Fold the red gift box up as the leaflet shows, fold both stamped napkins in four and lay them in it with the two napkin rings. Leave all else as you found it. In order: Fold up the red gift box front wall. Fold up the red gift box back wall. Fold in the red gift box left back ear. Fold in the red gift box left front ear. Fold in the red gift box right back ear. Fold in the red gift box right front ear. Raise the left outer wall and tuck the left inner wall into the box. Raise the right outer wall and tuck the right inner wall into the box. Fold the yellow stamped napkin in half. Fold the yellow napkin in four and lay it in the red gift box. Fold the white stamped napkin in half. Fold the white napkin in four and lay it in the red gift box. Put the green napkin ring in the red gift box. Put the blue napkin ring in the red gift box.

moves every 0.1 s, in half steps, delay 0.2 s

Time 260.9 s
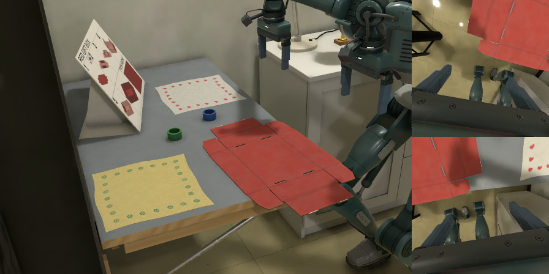C529 R543632597500600500455500589110e551589671 L585626505500600500455500589110e650583470

hold
B505500500
B517500500
B533500500
B546500501
B552500501
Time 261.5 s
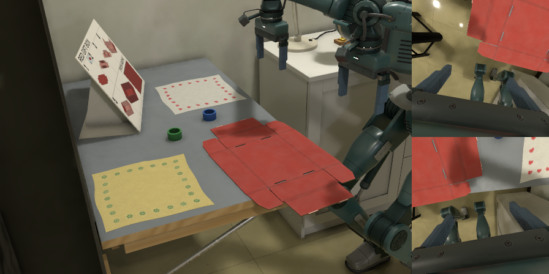C529 R537631595500600500455500589110e544589668 L579625502500600500455500589110e644583467

B552500500
B545500500
B532500500
B516500500
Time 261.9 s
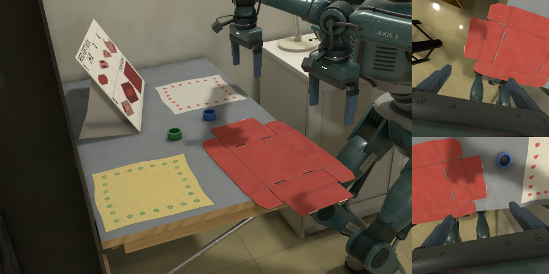C529 R517632584500600500455500589110e525589657 L559626492500600500455500589110e624583457

hold
hold
hold
hold
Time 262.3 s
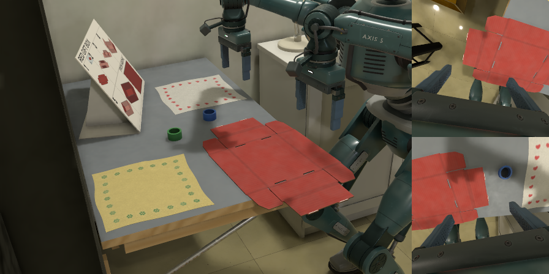C529 R514631582500600500455500589110e521589656 L556626490500600500455500589110e621583455

hold
R503504495 L504506499504500502500
R506510488 L508512501509500505493
R508516478 L516522500518500509500
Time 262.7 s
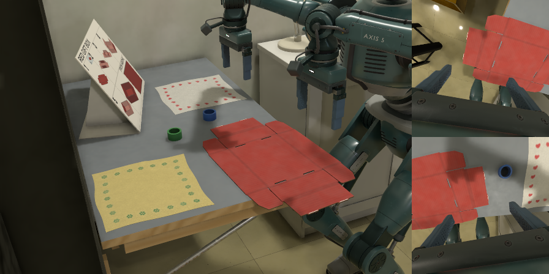C529 R514632582500600500455500589110e521589655 L556626490500600501455499589110e622583455

R510522474 L523530500524500511492
R512526467500502500500 L527538499529502513500
R515530462 L528538500530502515494
R517534458 L530538499530500515500
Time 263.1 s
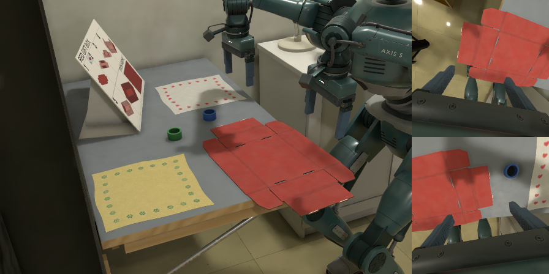C529 R516636576500600500455500589110e519590650 L561632490492598517456481588098e632591450

R518534455 L529536497530500515494
R518534455500502500500 L529536497531500513500
R516536456 L529536497530502512495
R516536456e492504455 L527536499530502515500
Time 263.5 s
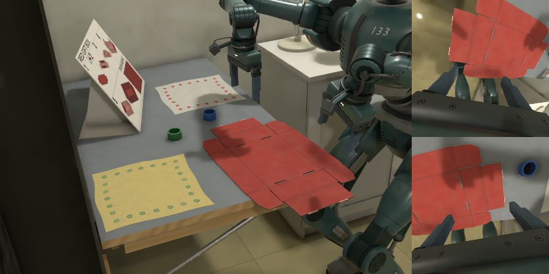C529 R520644567500600500456500590110e516591641 L567641490481590539460457581086e648602448

R518534455e493502454 L528536500530500515494
R518534455 L530536499531500513500
R518536455500502500500 L530536496531500513494
R518536455 L530534496530500515500
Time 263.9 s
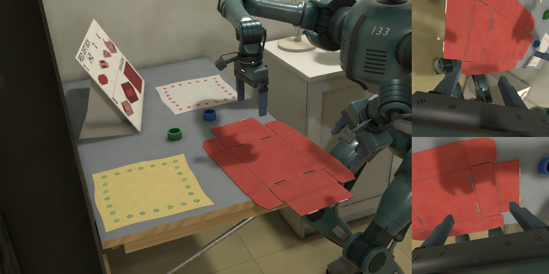C529 R524651557500600500456500590110e515593631 L573648490472576558467435569075e663608450

R516534456 L530534496529502513495
R516534459 L529534497529502513500
R515534462 L529536497530500515494
R514532466498502501500 L527536499530500515500
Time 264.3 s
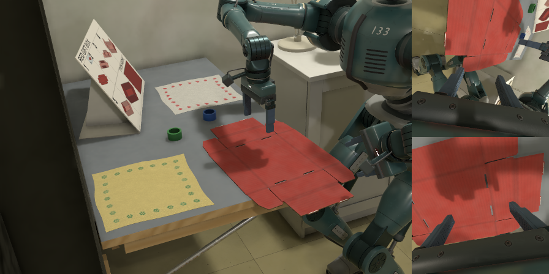C529 R527659548500600501457499590110e514596620 L580656490466558574475419552064e672611453

R512530470 L523536502529502513493
R506524479 L514530504523502512500
R504520489 L507522505518500509500
R502516496 L505518506515500506500
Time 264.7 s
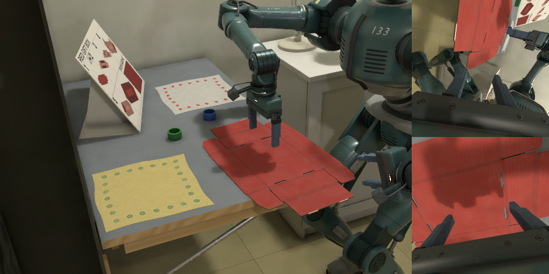C529 R530665541500600500458500591110e514599614 L584663490462540583483408536051e674612454

R502514496 L503516507513500507500
R502508496 L501510504509500505500
hold
R500500500 Le503506503
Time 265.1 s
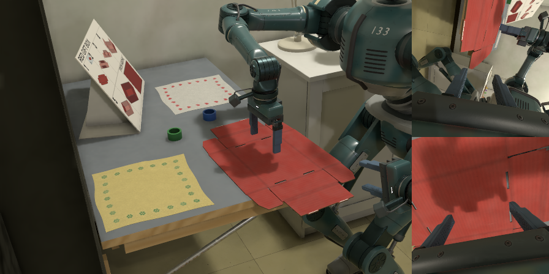C529 R530668540500600500458500591110e515601612 L585667491459527587489404525051e671613453

Re500496503
Le501500502
L500500500
Le501502502
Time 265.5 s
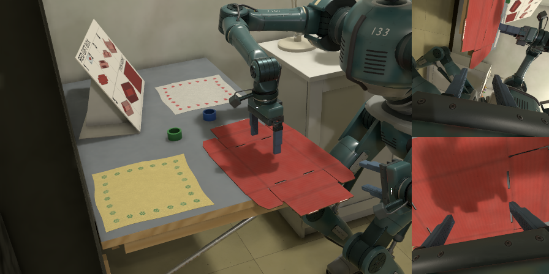C529 R530668540500600500458500591110e515601612 L585666491459527587489404525051e671613453

Le500498500
Le500500500
Le500500500
Le500500500
Le500500500
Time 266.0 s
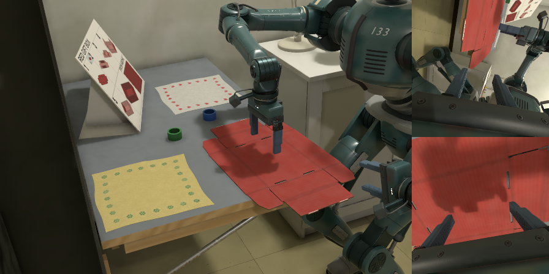C529 R530668540500600500458500591110e515601612 L585667491459527587488404525051e671614453

Le500500500
Le500500500
Le504500502
Le501500502
L502500499e501500502
Le501500502
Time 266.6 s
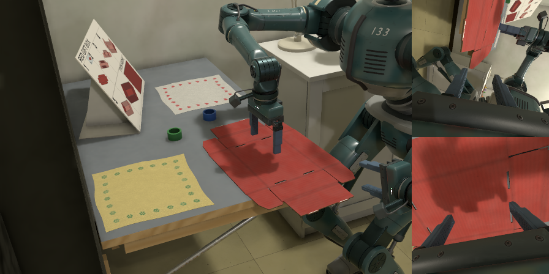C529 R530668540500600500458500591110e515601612 L585667491459527587488404525051e671614453

Le501500502
Le500500500
Le500500500
Le500500500
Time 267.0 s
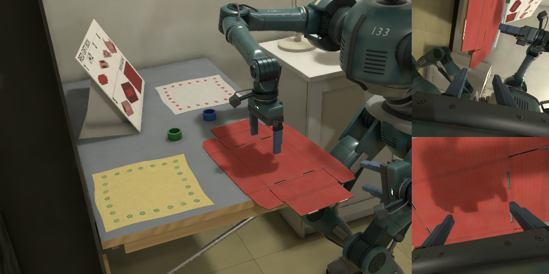C529 R530668540500600500458500591110e515601612 L585667491459527587488404525051e672614453

Le542598533
Le528558519
Re500496500 Le556650553
L502490496e563664568
Le571680584
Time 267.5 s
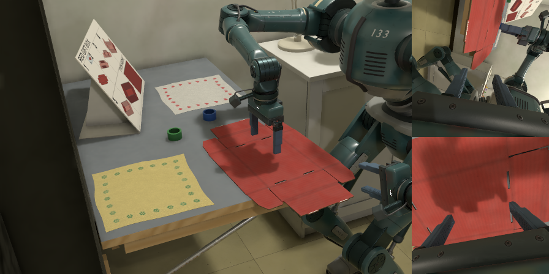C529 R530669540500600500458500591110e515601612 L584667493463527589489404525051e670617453

Le585702601
L526514443497470497500e593702618
R500500500 L535516428496464495492e592694629
R500508500 L537532429505460496500e583672631
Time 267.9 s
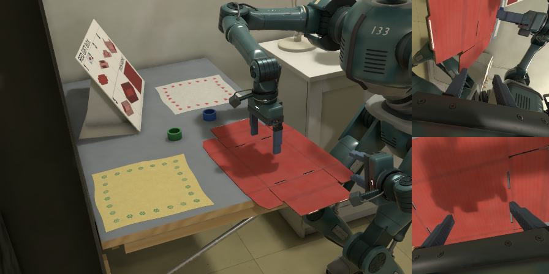C529 R530669540500600500458500591110e515600612 L580664501474524593496403524051e667632455

R500522500 L535550441519462498485e562648625
R502524499 L522560470528474503500
R502522499 L499548511529492510500
R497518500 L486526524522500511500
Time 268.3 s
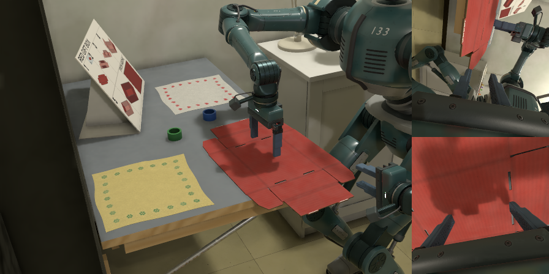C529 R531672540500600500458500591110e515602611 L585672494458513590494401512035e676659475

R500512500 L493518516513500507500
R502504499 L496508508507500505500
R500502500 L497502503501500502497
L500500500500502500500
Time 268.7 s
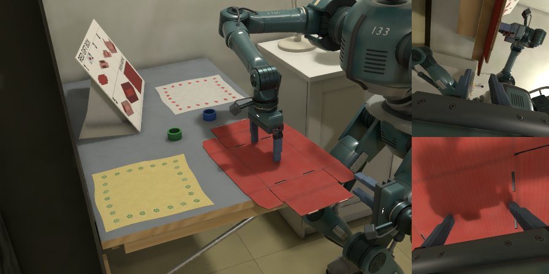C529 R531674540500600500458500591110e515603611 L583676498457500590500400500035e673665480

hold
hold
hold
L497500503
R500502500 L496500508500500500496
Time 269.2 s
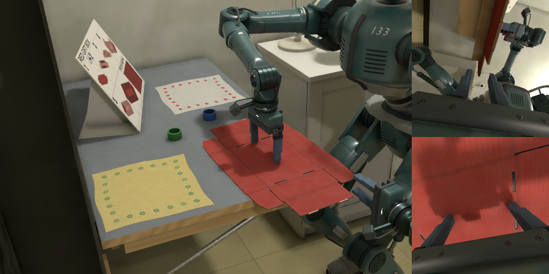C529 R530675540500600500458500591110e515603611 L583676498458500591500400500032e673665480

R500504500 L493500516
R500506500 L489500522500498500497
R500508500 L488498523
R500508500 L490500523
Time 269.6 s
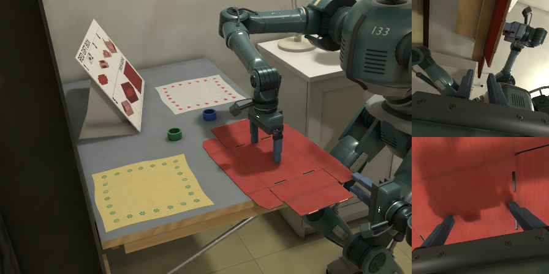C529 R530675540500600500458500591110e514604611 L581676501458500591500400500025e673666481

L491500518
R500508500 L494500512
hold
hold
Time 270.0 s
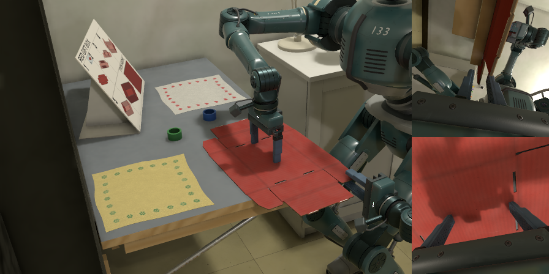C529 R530675540500600500458500591110e514604611 L579676505458500591500400500025e672667482

L499500498500500500496
hold
L500500500500500500496
hold
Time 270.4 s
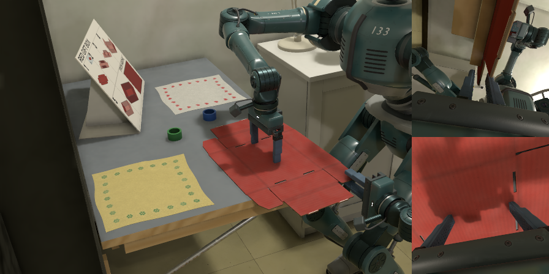C529 R530675540500600500458500591110e514604611 L579676505458500591500400500021e672667482

L499502498500500500496
hold
L500500500502500499496
hold
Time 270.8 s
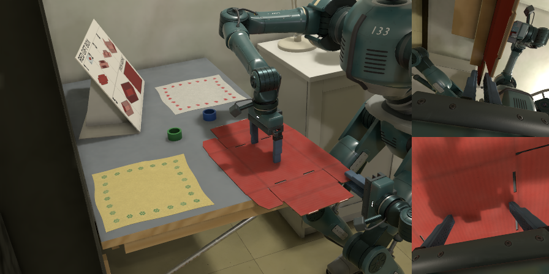C529 R530675540500600500458500591110e514604611 L579676505458500591500400500014e672667482

L500500500500500500497
hold
L499500498500500500497
hold
